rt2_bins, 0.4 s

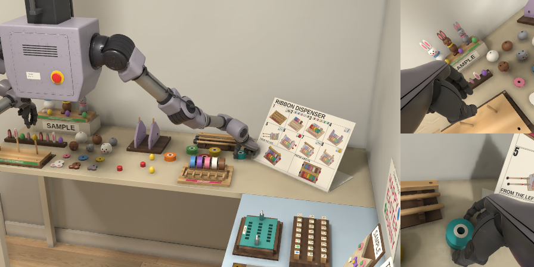R 527 -605 818, 23 28 -93, 72 -69 -3, 42, tips 15 8 124, 24 85 126, 5 43 74, -11 40 66, -27 38 59. L 313 323 975, 0 0 -100, -100 0 0, 20, tips 15 -30 125, 22 -65 126, 5 -64 125, -11 -40 67, -27 -37 59. Base. Camera -1583 -865 1849, 90 19 -40, 21 -98 0

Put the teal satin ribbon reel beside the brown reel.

0 128 128 128 128 128 128 160 128 132 128 128 123 128 128 128 128 128 128 128 128 128 128 128 128 128 128 128 128 201 128 128 128 128 128 128 128 128 128 128 128 128 128 128 128 128 128 128
